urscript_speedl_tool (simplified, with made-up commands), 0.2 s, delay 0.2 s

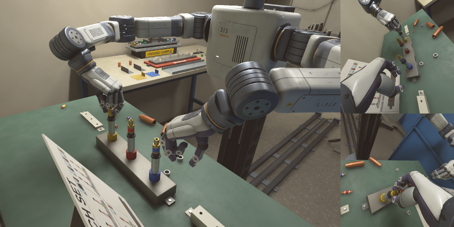R -164 348 643, 0 100 0, 99 0 -12, 13, tips 15 32 125, 24 60 126, 7 59 126, -10 40 66, -21 39 59. L 54 329 404, 0 100 0, 88 0 -48, 29, tips 15 -25 124, 24 -69 125, 6 -69 125, -10 -41 66, -21 -39 60. Base. Camera 502, 3 48 88, 100 -7 0

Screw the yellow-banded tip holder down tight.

right: speedl(in_tool([0.002, 0.000, 0.003, -0.01, -0.01, 1.90]), a=5)
right: rq_move(255)
right: set_thumb([0.000, 0.000, 0.000])
right: set_index([0.000, 0.000, 0.000])
right: set_middle([-0.001, -0.007, 0.000])
right: set_ring([0.000, 0.000, -0.013])
right: set_little([0.002, 0.004, -0.005])
left: speedl(in_tool([0.000, 0.000, 0.000, 0.00, 0.00, 0.00]), a=5)
left: rq_move(178)
left: set_thumb([0.000, 0.000, 0.000])
left: set_index([0.000, 0.000, 0.000])
left: set_middle([0.000, 0.000, 0.000])
left: set_ring([0.000, 0.000, 0.000])
left: set_little([0.000, 0.000, 0.000])
set_base([0.000, 0.000, 0.00])
